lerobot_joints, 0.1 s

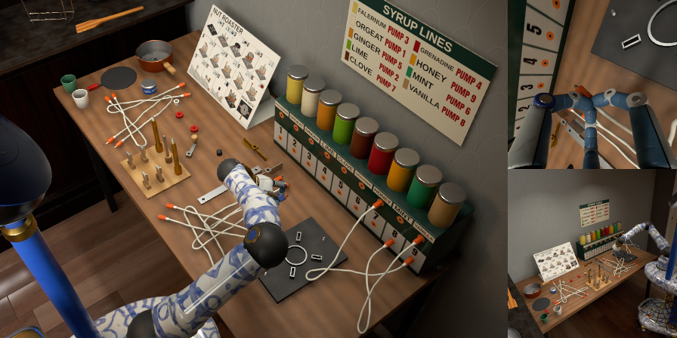R joints 19 54 74 107 85 -70 101, 581 204 101, 57 -11 -82, -80 16 -58, 2, tips 0 -7 128, 8 3 133, -10 3 133. Torso joints 513. Base. Camera -20 -502 1324, 38 53 -76, 81 -59 0
{"j1.pos": 18.9, "j2.pos": 53.9, "j3.pos": 73.9, "j4.pos": 106.8, "j5.pos": 84.9, "j6.pos": -70.1, "j7.pos": 101.3, "grip.pos": 1, "thumb_x.pos": 0.0, "thumb_y.pos": -7.3, "thumb_z.pos": 128.0, "index_x.pos": 8.5, "index_y.pos": 2.5, "index_z.pos": 132.9, "middle_x.pos": -9.9, "middle_y.pos": 2.6, "middle_z.pos": 132.7, "t1.pos": 513.0, "forward.pos": 0.0, "left.pos": 0.0, "turn_left.pos": 0.0}

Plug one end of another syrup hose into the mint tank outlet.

{"j1.pos": 23.4, "j2.pos": 50.4, "j3.pos": 77.3, "j4.pos": 108.1, "j5.pos": 89.6, "j6.pos": -73.5, "j7.pos": 102.5, "grip.pos": 1, "thumb_x.pos": 0.0, "thumb_y.pos": 0.7, "thumb_z.pos": 123.0, "index_x.pos": -12.5, "index_y.pos": -7.5, "index_z.pos": 113.9, "middle_x.pos": 10.1, "middle_y.pos": -6.4, "middle_z.pos": 114.7, "t1.pos": 512.2, "forward.pos": 0.0, "left.pos": 0.0, "turn_left.pos": 0.0}
